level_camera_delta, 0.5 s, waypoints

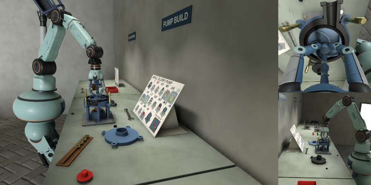R -257 243 1046, 1 100 0, -94 1 34, 24, tips 0 -20 147, 16 10 147, -19 10 147. Base. Camera 1258, 0 22 98, 100 -1 0

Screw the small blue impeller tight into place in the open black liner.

R500496500500430500523t500489500i511505500m491506500
